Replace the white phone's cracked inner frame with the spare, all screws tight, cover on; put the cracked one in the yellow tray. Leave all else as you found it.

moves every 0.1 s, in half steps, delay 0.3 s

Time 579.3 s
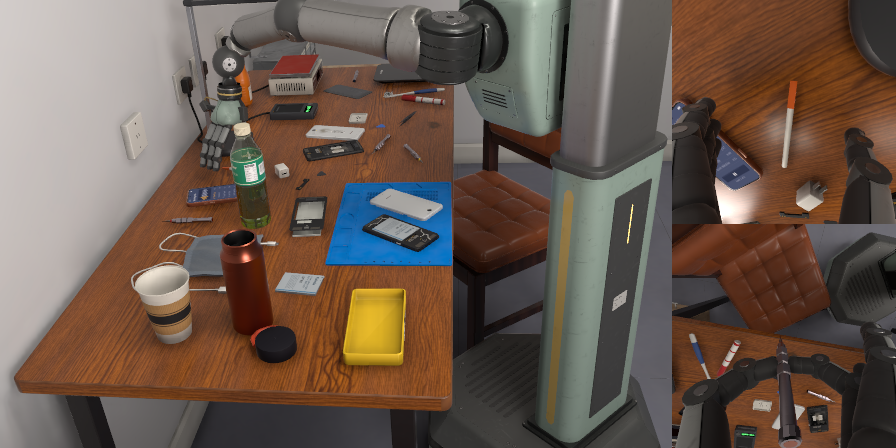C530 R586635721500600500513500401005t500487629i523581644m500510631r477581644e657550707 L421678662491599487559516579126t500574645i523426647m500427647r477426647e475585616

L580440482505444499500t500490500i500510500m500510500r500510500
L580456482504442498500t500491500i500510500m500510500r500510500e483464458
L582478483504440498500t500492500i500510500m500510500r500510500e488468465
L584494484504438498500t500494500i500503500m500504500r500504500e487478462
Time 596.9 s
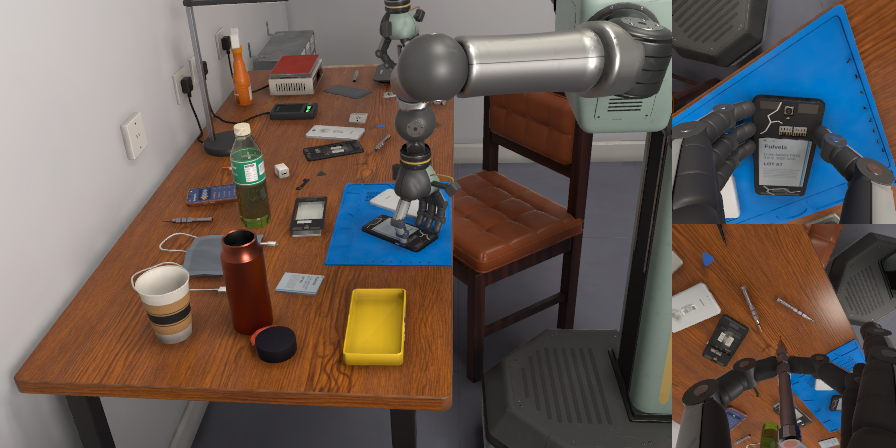C530 R528635672500600500580500440005t500487629i523581644m500510631r477581644e587550713 L527683564499600500433499426055t500537645i523465646m500465647r477465647e530578498

Lt500494498i500501499m500502499
Lr500501499
hold
Lm500502500
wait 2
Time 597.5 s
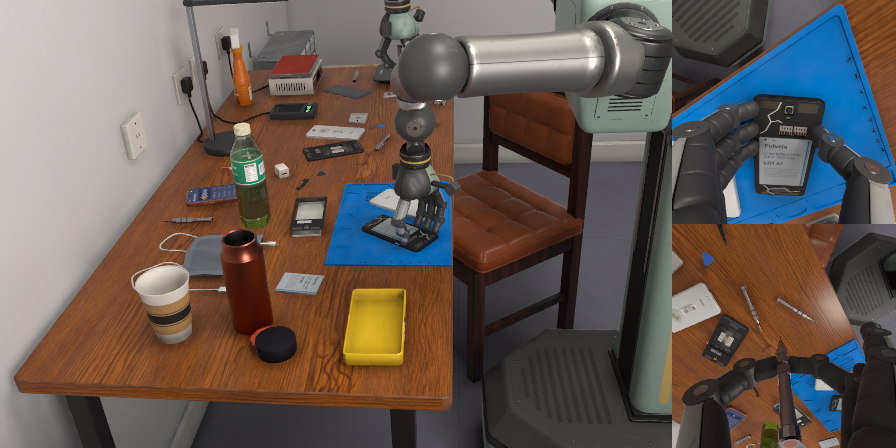C530 R528635672500600500580500440005t500487629i523581644m500510631r477581644e587550713 L527683564500600500433500426051t500535645i523467646m500467646r477467647e530578498

L501498498
L501496498
L501494498
L503494499
L502494501
L500494500
hold
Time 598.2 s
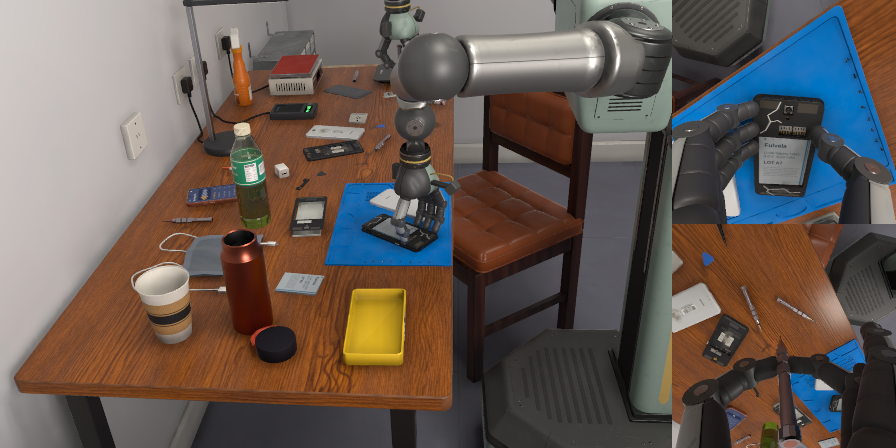C530 R528635672500600500580500440005t500487629i523581644m500510631r477581644e587550713 L527682563499600500433500426051t500535645i523467646m500467646r477467647e530578498

hold
hold
L503484499
L501470494500502500500
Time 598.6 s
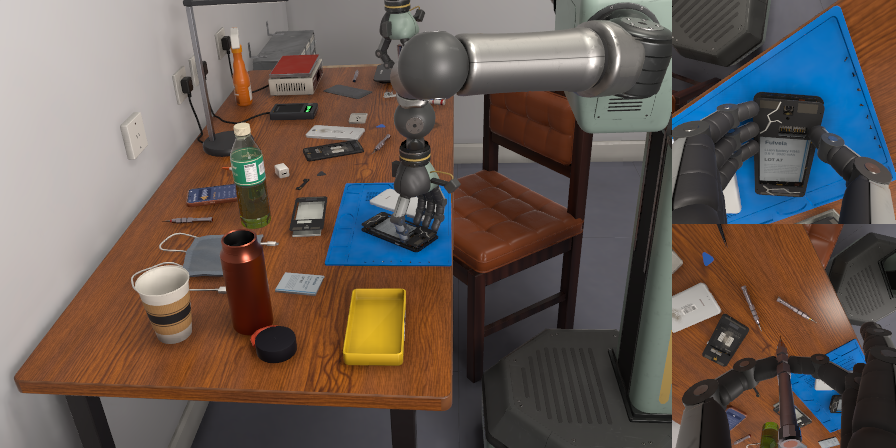C530 R528635672500600500580500440005t500487629i523581644m500510631r477581644e587550713 L526682564499600500433499426051t500535645i523467646m500467646r477467647e530578498

L493458465500510500500
L485452435500520500500e537466438
L481448422500524500500
L482450417500526500500
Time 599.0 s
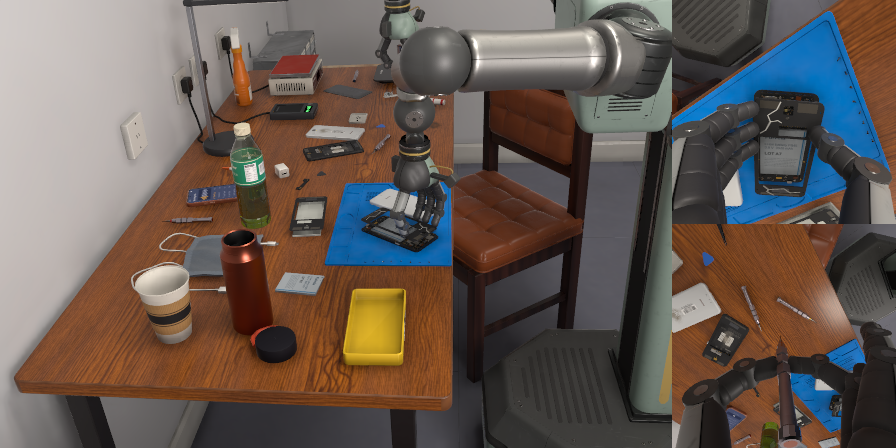C530 R528636672500600500580500440005t500487629i523581644m500510631r477581644e587550713 L525675559499600500429500430051t500535645i523467646m500467646r477467647e532574494

L479470406498530499500
L473490396498534499500
L471498388498536499500e557508431
L472500386498536499500e556508440
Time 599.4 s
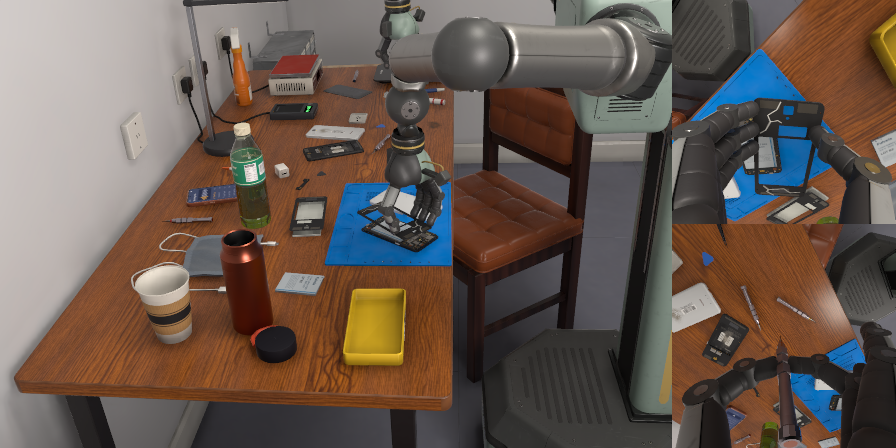C530 R528635671500600500580500440005t500487629i523581644m500510631r477581644e587550713 L521667543499600500417500444051t500535645i523467646m500467646r477467647e543569477

L473500389497536501500e554510448
L472500390497536501500e550512455
L470498389498536499500
L474500391498534499500
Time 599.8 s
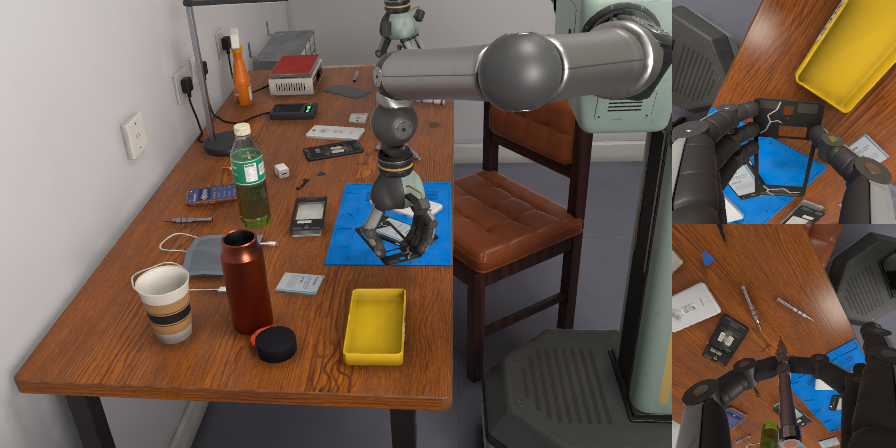C530 R528635671500600500580500440005t500487629i523581644m500510631r477581644e587550713 L514667518500600500405500468051t500535645i523467646m500467646r477467647e556572463

L477504402497532501500
L479510418497528501500
L482512424498526499500
L484510430498524499500e508502495
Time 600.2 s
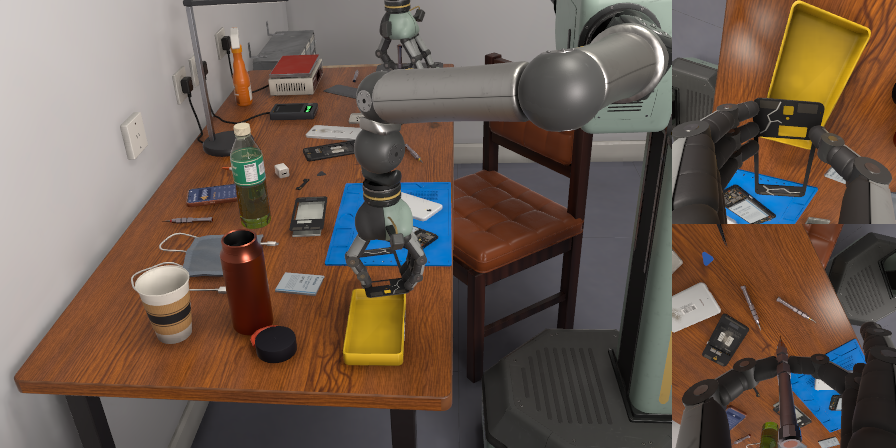C530 R528635671500600500580500440005t500487629i523581644m500510631r477581644e587550713 L508668495501600500400501493051t500535645i523467646m500467646r477467647e565575456

L491506457499516502500e503496499
L498500487e500498500
hold
hold
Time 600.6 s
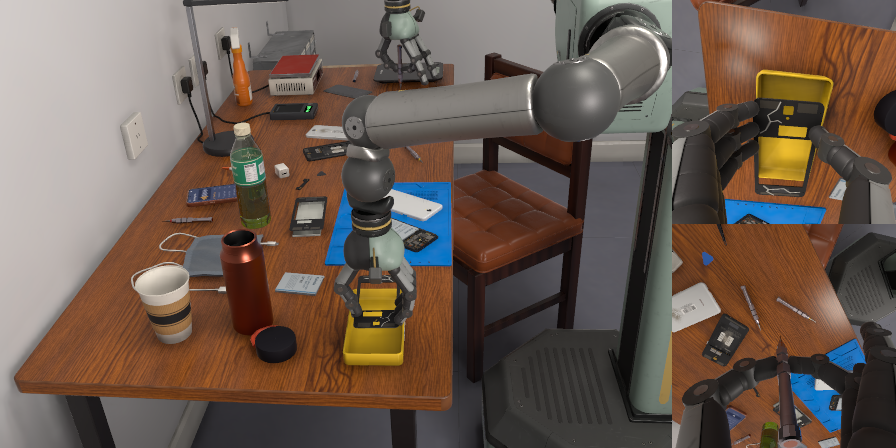C530 R527635671500600500580500440005t500487629i523581644m500510631r477581644e587550713 L504670481501600500400501509051t500535645i523467646m500467646r477467647e568576454

hold
hold
L501498503
L501496505
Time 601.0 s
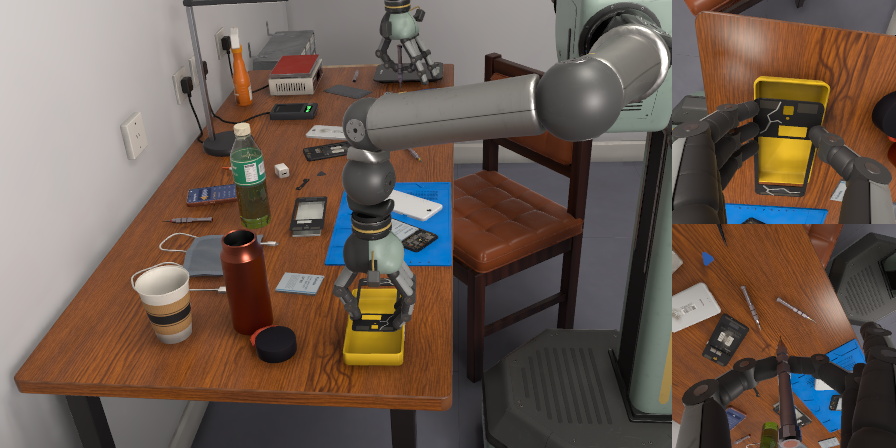C530 R528635671500600500580500440005t500487629i523581644m500510631r477581644e587549713 L504670481500600500400500509051t500535645i523467646m500467646r477467647e568577454

hold
hold
hold
L500510504491500499500
L498522508483500501500
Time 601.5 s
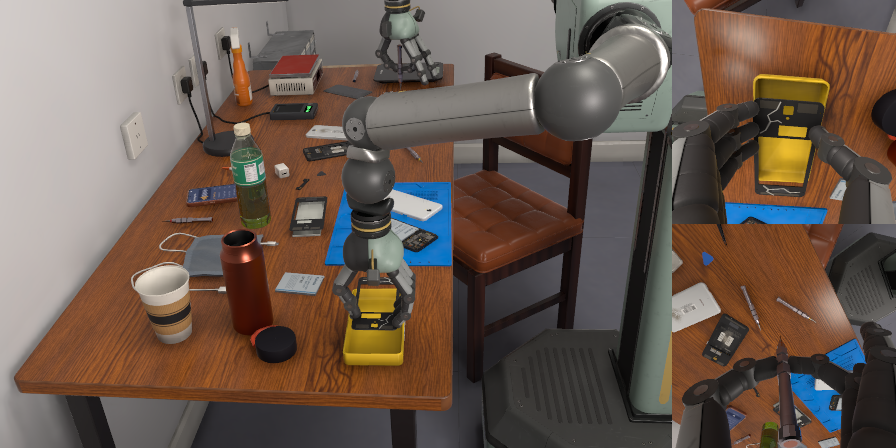C530 R528635671500600500580500440005t500487629i523581644m500510631r477581644e587549713 L504670482500600500400500509051t500535645i523467646m500467646r477467647e568576454

L496526511480500502500
L497526510481500500500
L499524506488500500500
L502520501
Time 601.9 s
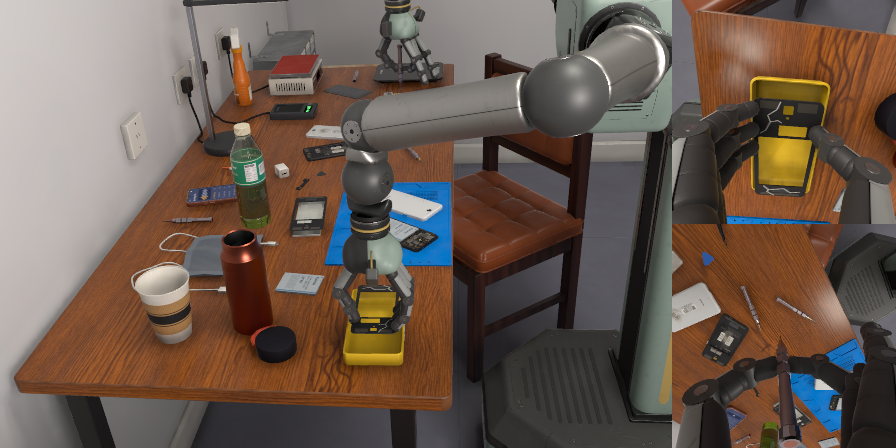C530 R528635671500600500580500440005t500487629i523581644m500510631r477581644e587549713 L503674483500599490400501509051t500535645i523467646m500467646r477467647e563576457

L503516499
L503512499
L502506501
hold
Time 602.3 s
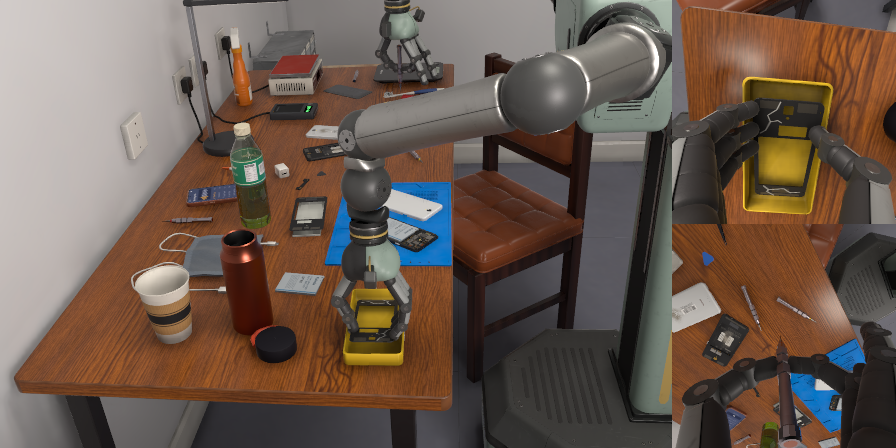C530 R528635671500600500580500440005t500487629i523581644m500510631r477581644e587549713 L503679483500599485400501509051t500535645i523467646m500467646r477467647e559577460

hold
hold
Lt500496500i500501500m500502500r500502500
Lt500499500i500499500m500499500r500499500
Lt500503500i500497500m500497500r500497500
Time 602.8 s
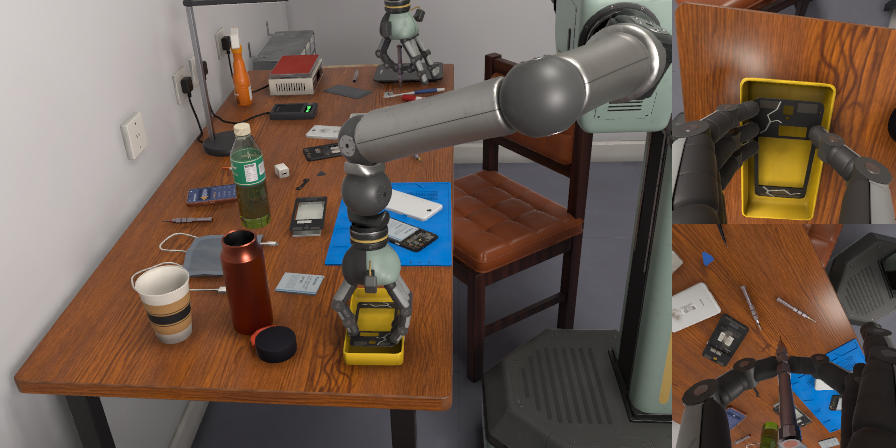C530 R528635671500600500580500440005t500487629i523581644m500510631r477581644e587549713 L502680483500599485400501509051t500535645i523467646m500467647r477467647e559577460

Lt500504500i500496500m500496500r500496500
hold
Lt500503500
Lr500497500
hold
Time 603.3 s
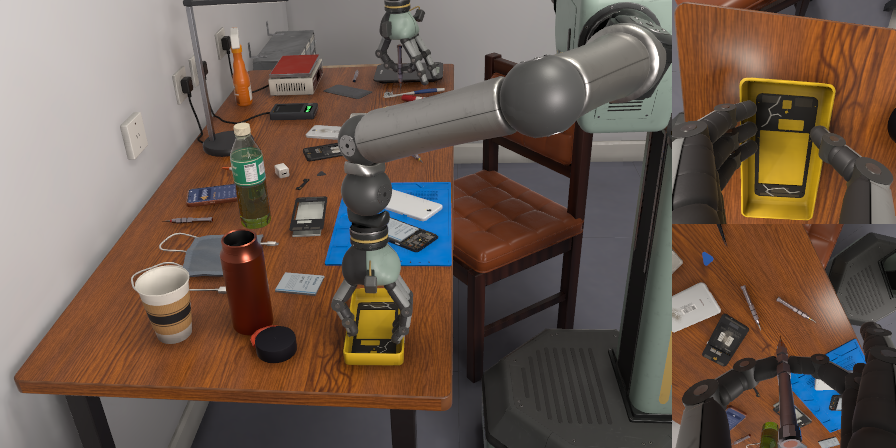C530 R528635671500600500580500440005t500487629i523581644m500510631r477581644e587549713 L502680483500599485400501509057t500538645i523463646m500463647r477464647e559577460

Lt500502500
Lt500503500r500497500
hold
Lr500496500
Lt500503500
hold
L503500499r500495500
Lt500504500
hold
Lt500504501r500494501
hold
Lt500504501
L501498498
L501488498t500505500r500493500
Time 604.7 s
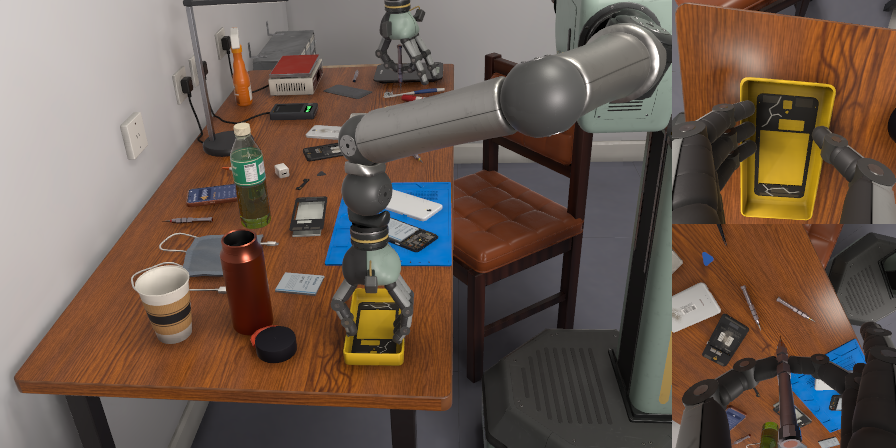C530 R528635671500600500580500440005t500487629i523581644m500510631r477581644e587549713 L503680483500599485400501509058t500538645i523463646m500463647r477464647e559577459

L503474499
L503460499509500501500t500504500r500496500
L503452499516500500500t500499500r500502500
L502450497521500501500t500497500r500504500
L501456498519500500500r500504500
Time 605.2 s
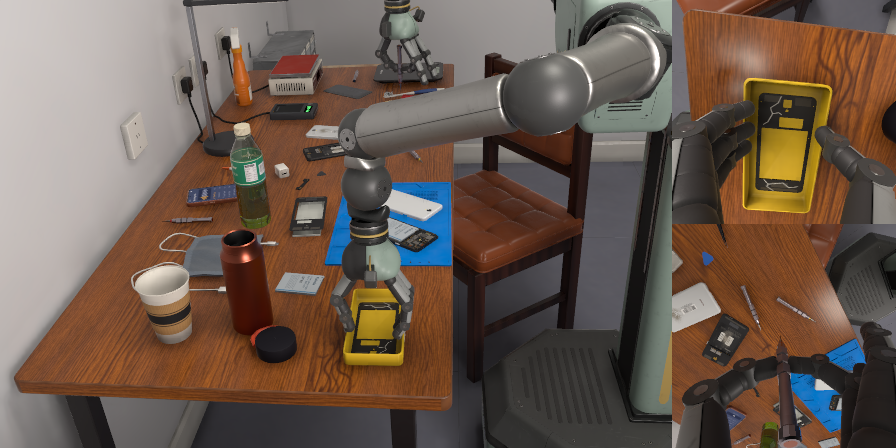C530 R527635671500600500580500440005t500487629i523581644m500510631r477581644e587549713 L502674483500599489400500509062t500542645i523463646m500463647r477458647e561576458

L500472500512500500500
L502488501
hold
hold
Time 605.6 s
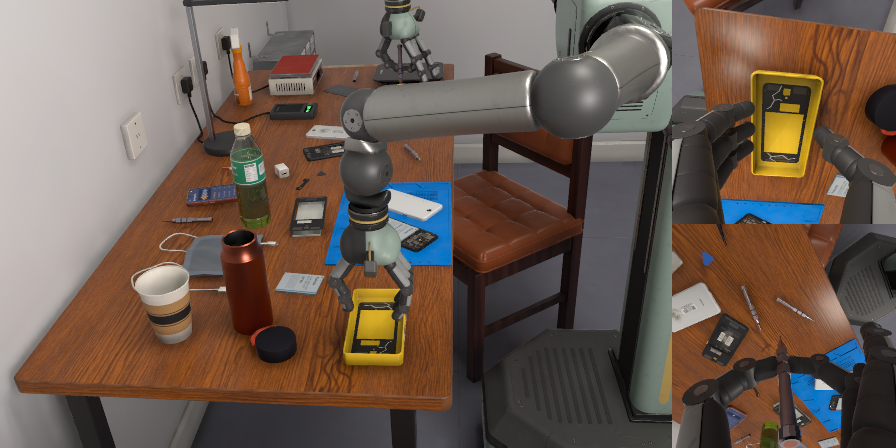C530 R528635671500600500580500440005t500487629i523581644m500510631r477581644e587549713 L502667483500600500400500509060t500540645i523463646m500463647r477461647e567576454

L492496533500498500500t500501500i500499500m500499500e475486518
L483494564e455480534
L478492580e449478539
L478492584500498500500m500499500
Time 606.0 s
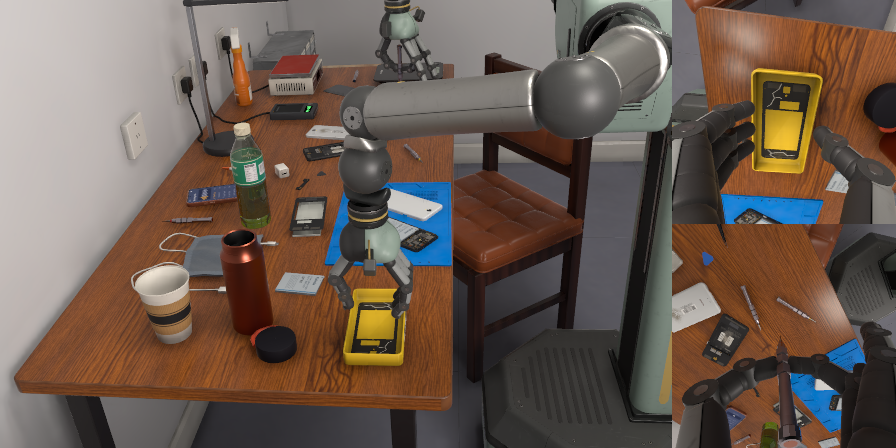C530 R528635671500600500580500440005t500487629i523581644m500510631r477581644e587550713 L502666485500600500400500509059t500540645i523463646m500463647r477462647e566575455

L474494594
L471498608
L468498616
L467498618502498501500e432488583
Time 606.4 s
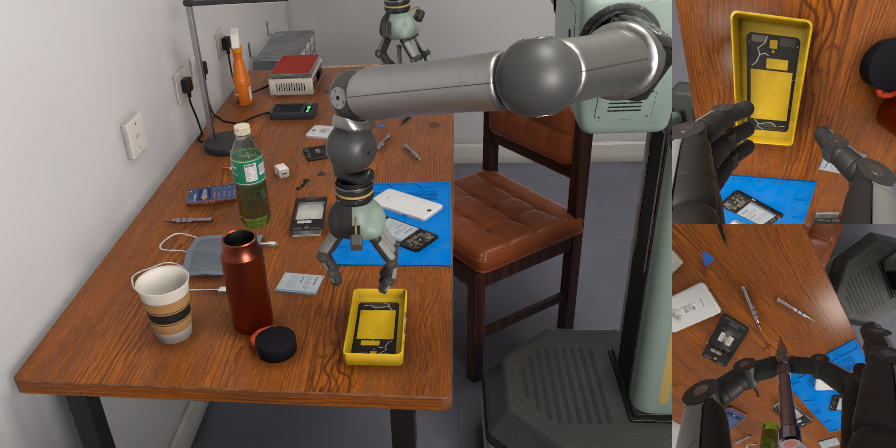C530 R528635671500600500580500440005t500487629i523581644m500510631r477581644e587550713 L496665507500600500400500507061t500540645i523462646m500462646r477462647e554571465

L467498618
L468498616500498500500
L469498614
L469498614502498501500
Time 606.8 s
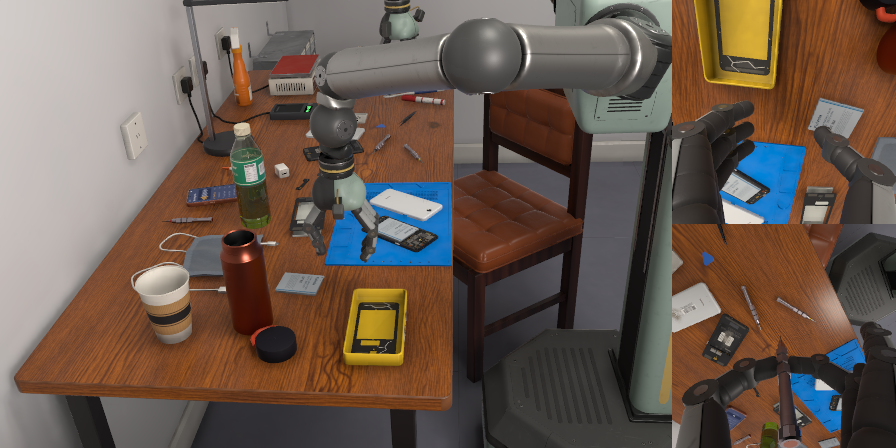C530 R527635671500600500580500440005t500487629i523581644m500510631r477581644e587550713 L489665530500600500400500507061t500540645i523462646m500462646r477462647e540568482

L468498616
L468498613
L468498616500498500500e471506623
L469500612
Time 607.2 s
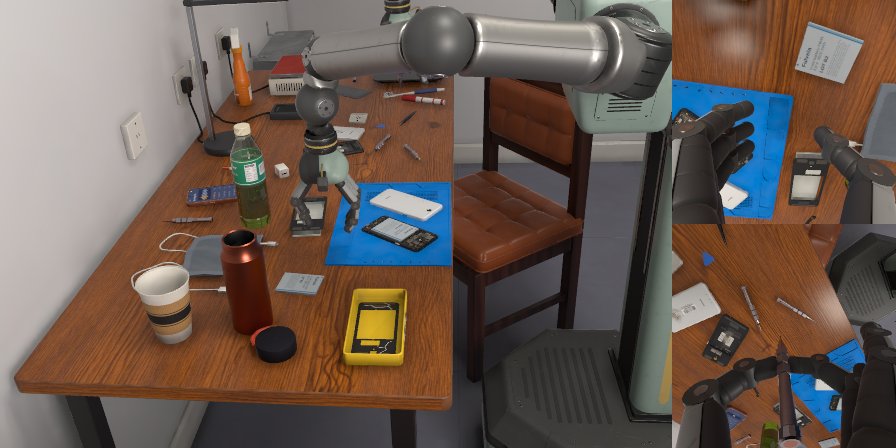C530 R528635671500600500580500440005t500487629i523581644m500510631r477581644e587550713 L481665558500600500400500505061t500540645i523462646m500462646r477462647e530570503

L472514598
L478530580
L480536572502498501500
L481534568
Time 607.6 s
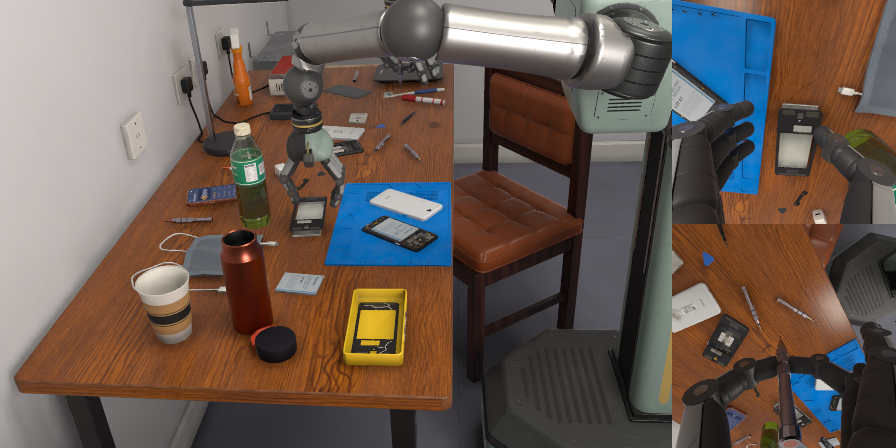C530 R528635672500600500580500440005t500487629i523581644m500510631r477581644e587550713 L475667582501600500400501504061t500540645i523462646m500462646r477462647e525572529

L489520542
L499506513
hold
hold
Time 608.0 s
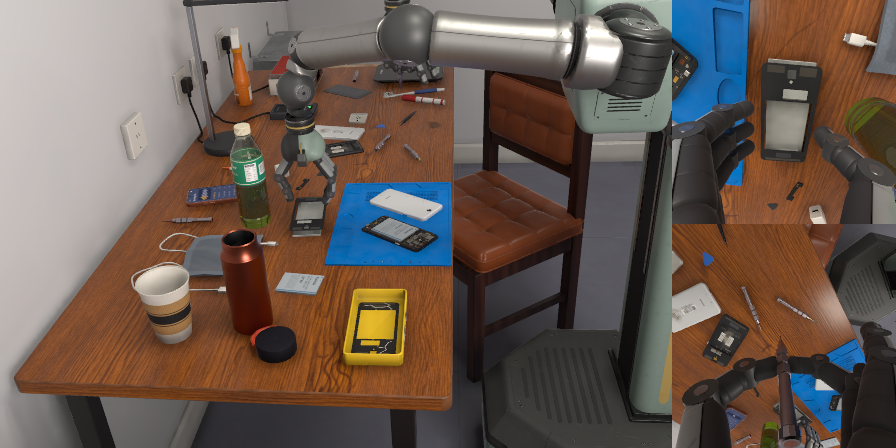C530 R527636672500600500580500440005t500487629i523581644m500510631r477581644e587550713 L471673594501600500400501504061t500540645i523462646m500462646r477462647e526580547

hold
hold
hold
L503498495
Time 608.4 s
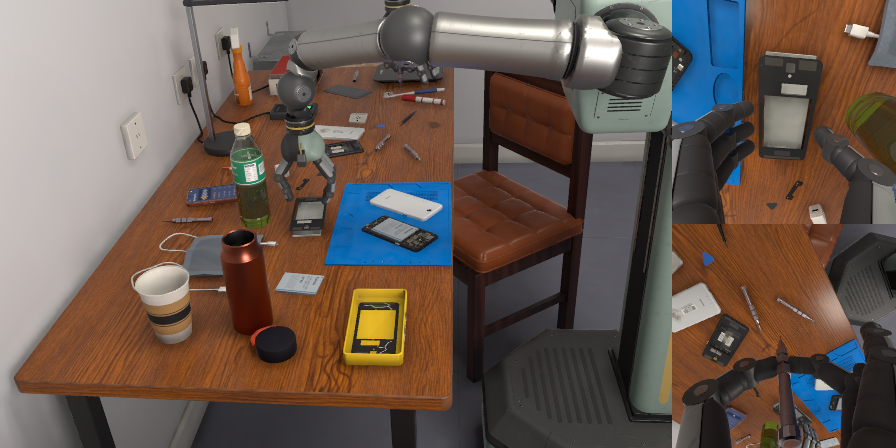C530 R528635672500600500580500440005t500487629i523581644m500510631r477581644e587550713 L471673593500600500400500503061t500540645i523462646m500462646r477462647e526580547

hold
hold
hold
hold
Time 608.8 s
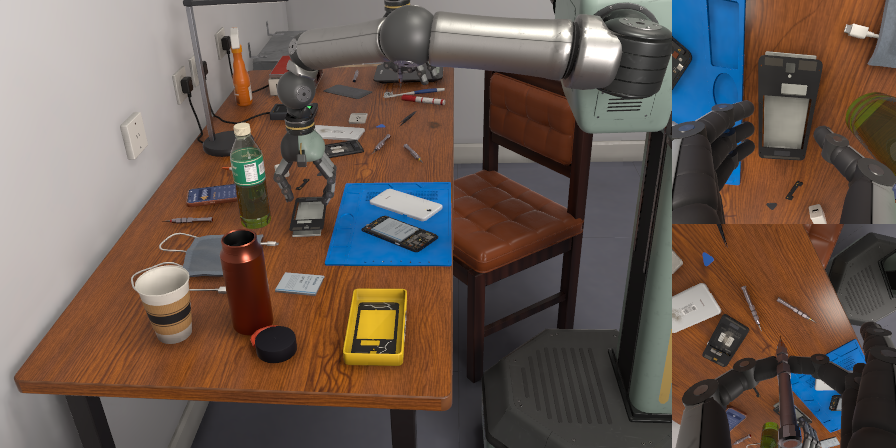C530 R528635672500600500580500440005t500487629i523581644m500510631r477581644e587550713 L471673593500600500400500503061t500540645i523462646m500462646r477462647e526580546

L502510501
L502522504
L502530504
L501526503
L503514502
